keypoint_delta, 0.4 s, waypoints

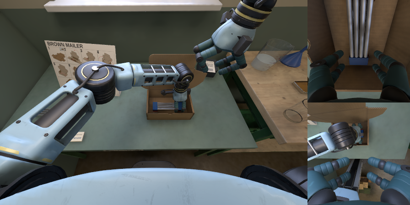R 174 239 272, -14 99 0, 99 14 -4, 33, tips 19 -25 109, 19 25 109, -19 25 109, -19 -25 110. L 137 529 329, 10 99 0, 0 0 100, 68, tips 18 42 131, 19 -42 131, -19 -43 131, -19 42 131. Base. Head 0 57. Camera 580, 0 84 54, 100 0 0

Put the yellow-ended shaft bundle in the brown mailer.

R499500500497499500506500500t500500500i500500500m500500499r500500500 L504430500493500495493500504t500500500i500500500m500500500r500500500 B500500500 E500500
